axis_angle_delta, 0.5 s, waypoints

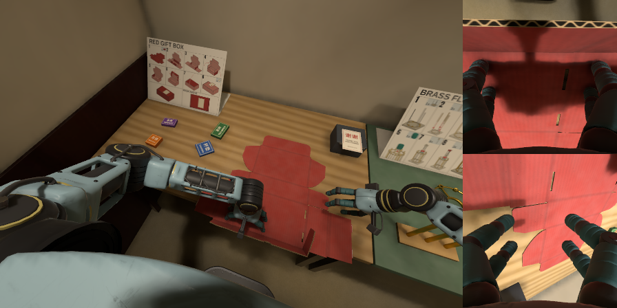R 472 -222 851, 13 52 -85, -13 85 50, 56, tips 19 -36 131, 19 36 131, -19 36 132, -19 -37 131. L 343 50 775, 3 0 -100, -3 100 0, 112, tips 18 66 131, 19 -66 131, -19 -66 131, -19 66 131. Base. Head 20 54. Camera 122 24 1473, 55 20 -81, 34 -94 0

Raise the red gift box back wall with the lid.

right position: 2.2 -1.1 0.2; rotation: 0.91 -0.41 0.11 12.3; gripper: 5.2; thumb: 0.0 0.3 0.0; index: 0.0 -0.2 0.0; middle: 0.0 -0.2 0.0; ring: 0.0 0.3 -0.1
left position: -0.4 0.0 -0.5; rotation: 0.03 -1.00 0.00 12.5; thumb: 0.0 -0.1 0.1; index: 0.0 0.0 0.0; middle: 0.0 -0.1 0.0; ring: 0.0 0.0 -0.1
base: 0.0 0.0 0.0
